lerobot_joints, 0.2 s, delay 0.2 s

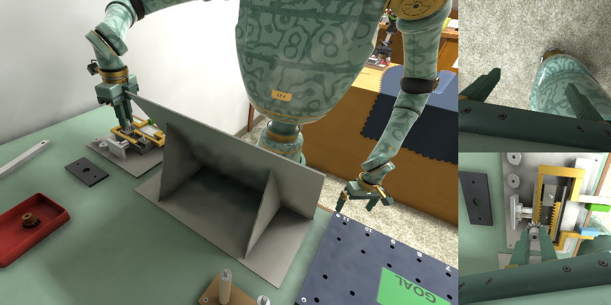R joints 46 69 -57 109 100 -98 -34, 398 -380 913, 1 0 -100, -99 -17 -1, 17. L joints -33 25 -12 87 30 -52 57, 79 333 587, 0 0 -100, 51 -86 0, 110. Torso joints 382. Base. Camera 818 139 1277, -72 -32 -61, -44 90 4
{"right_j1.pos": 45.8, "right_j2.pos": 69.2, "right_j3.pos": -57.0, "right_j4.pos": 108.7, "right_j5.pos": 100.3, "right_j6.pos": -98.0, "right_j7.pos": -33.5, "right_grip.pos": 15, "left_j1.pos": -32.9, "left_j2.pos": 24.7, "left_j3.pos": -11.7, "left_j4.pos": 86.6, "left_j5.pos": 30.0, "left_j6.pos": -52.0, "left_j7.pos": 57.4, "left_grip.pos": 100, "t1.pos": 381.9, "forward.pos": 0.0, "left.pos": 0.0, "turn_left.pos": 0.0}

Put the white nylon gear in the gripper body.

{"right_j1.pos": 40.6, "right_j2.pos": 72.5, "right_j3.pos": -57.6, "right_j4.pos": 110.7, "right_j5.pos": 95.8, "right_j6.pos": -90.6, "right_j7.pos": -30.4, "right_grip.pos": 0, "left_j1.pos": -32.9, "left_j2.pos": 24.7, "left_j3.pos": -11.7, "left_j4.pos": 86.6, "left_j5.pos": 30.0, "left_j6.pos": -52.0, "left_j7.pos": 57.5, "left_grip.pos": 100, "t1.pos": 381.9, "forward.pos": 0.0, "left.pos": 0.1, "turn_left.pos": 0.0}
